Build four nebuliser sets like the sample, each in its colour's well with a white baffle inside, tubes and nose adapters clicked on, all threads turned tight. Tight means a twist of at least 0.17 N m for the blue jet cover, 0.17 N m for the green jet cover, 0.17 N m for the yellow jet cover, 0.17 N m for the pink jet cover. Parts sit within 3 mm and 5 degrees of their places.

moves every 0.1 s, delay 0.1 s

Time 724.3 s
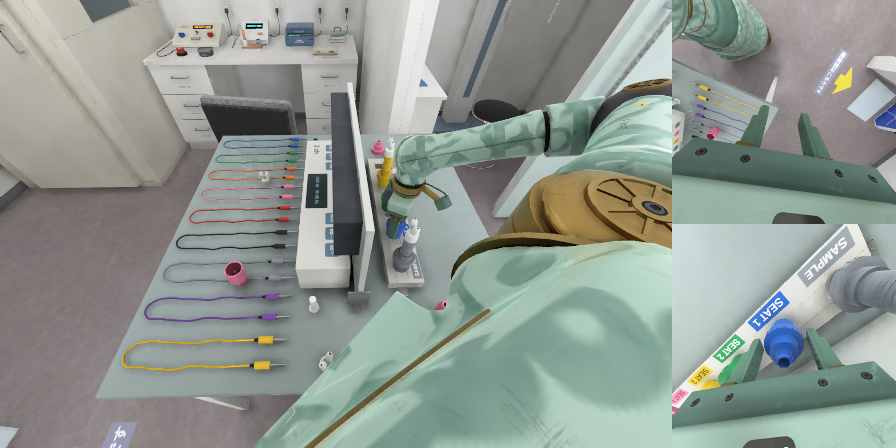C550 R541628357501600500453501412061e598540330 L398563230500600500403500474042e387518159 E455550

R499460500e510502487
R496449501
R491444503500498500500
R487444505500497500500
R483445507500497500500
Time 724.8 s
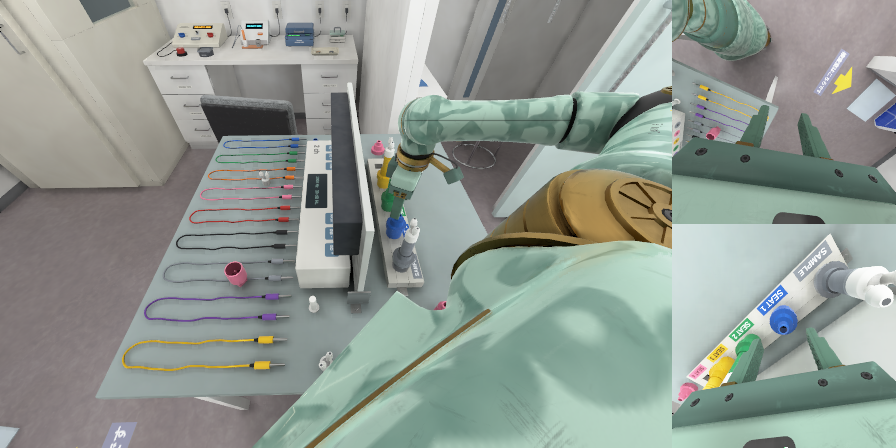C550 R539607358500600501454501411061e602540326 L398563230500600500403500474042e387518160 E455550

R481446508499497500500
R479446509499497500500
R478446510499497500500
R476449511500496500500
R473455512500496500500
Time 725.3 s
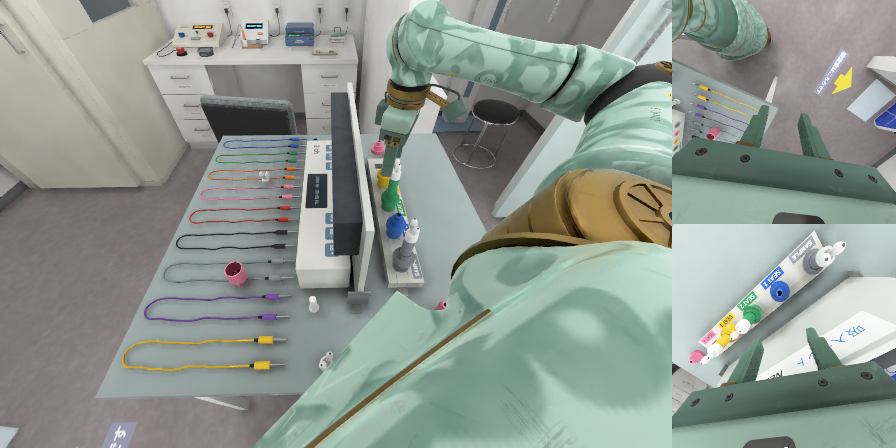C550 R529579362500600500459500409061e594535334 L398563230500600500403500474042e387518159 E455550

R465469514500497500500e464482523
R456485515500497500500e459482523 Le501497499
R449498514500497500500
R445507513500497500500
R443511512500497500500
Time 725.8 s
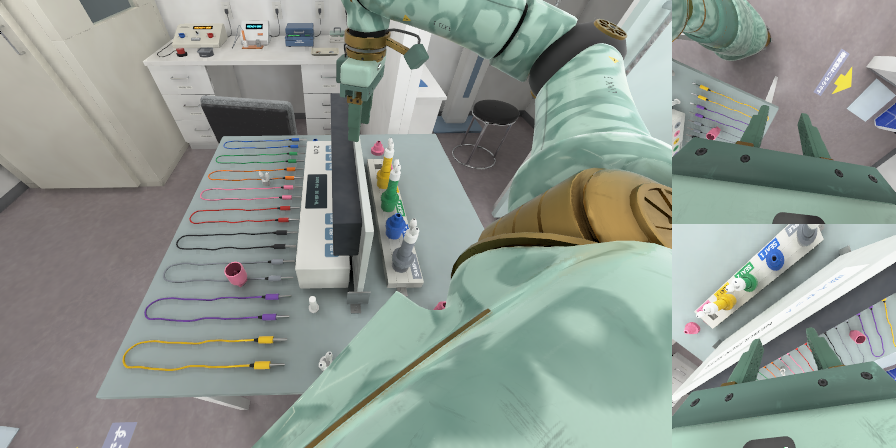C550 R510566370500600500464500407061e575528346 L398563230500600500403500474042e387518159 E455550

R444515510500496500500
R446520508501496501500
R447525506501497501500
R450530505501497501500
R454533503501497501500
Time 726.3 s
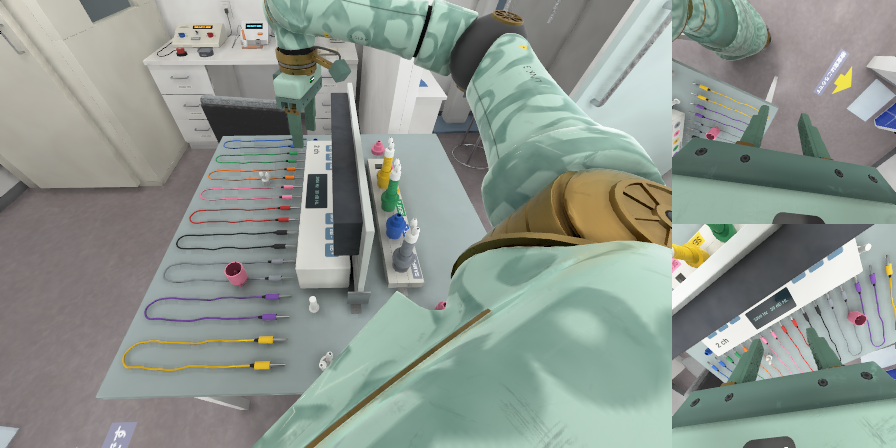C550 R482575375501600500470500405061e549528353 L398563230500600500403500474042e387517159 E455550

R464529501501497501500
R475521500
R487511500
hold
R500501500500500501500
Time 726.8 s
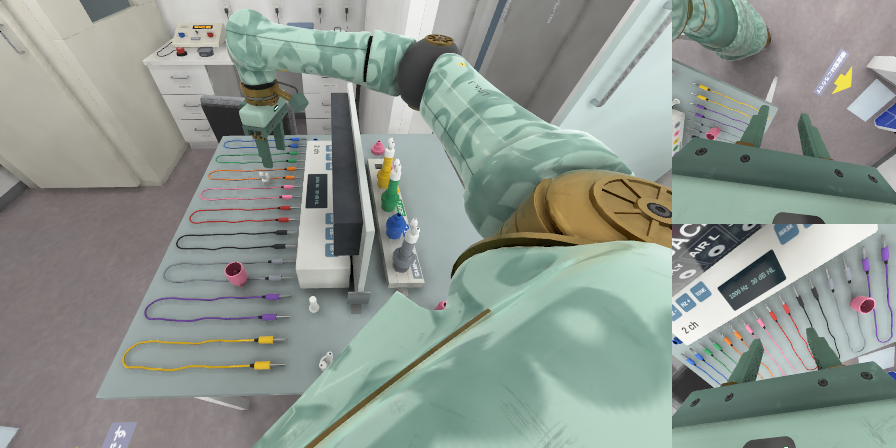C550 R466587376500600500474500403061e534534353 L398563230500600500403500474042e387517159 E455550

hold
hold
B499500500
B491503500
B477507501
